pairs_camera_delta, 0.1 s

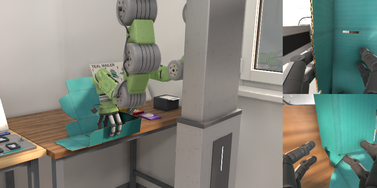R -99 92 1725, -33 92 -19, -67 -38 -64, 92, tips 18 -38 146, 18 70 143, -18 37 147, -18 -38 146. L -132 179 1505, 17 98 5, -67 8 73, 66, tips 19 70 146, 18 -12 145, -18 -11 146, -18 69 145. Base. Camera 1324, 2 -98 -21

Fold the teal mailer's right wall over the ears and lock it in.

R: position x=-1 y=+2 z=+0 rotation rx=+0.1 ry=+0.2 rz=-0.4 grip=-6 thumb thumb_x=+0 thumb_y=+0 thumb_z=+0 index index_x=+0 index_y=-6 index_z=+3 middle middle_x=+0 middle_y=-2 middle_z=+0 ring ring_x=+0 ring_y=+0 ring_z=+0 | L: position x=+1 y=+11 z=+1 rotation rx=-2.7 ry=+0.7 rz=-2.5 grip=-15 thumb thumb_x=+0 thumb_y=-5 thumb_z=+2 index index_x=+0 index_y=+11 index_z=-5 middle middle_x=+0 middle_y=+8 middle_z=-3 ring ring_x=+0 ring_y=+2 ring_z=+1 | base forward=+0 left=+0 turn_left=+0.0
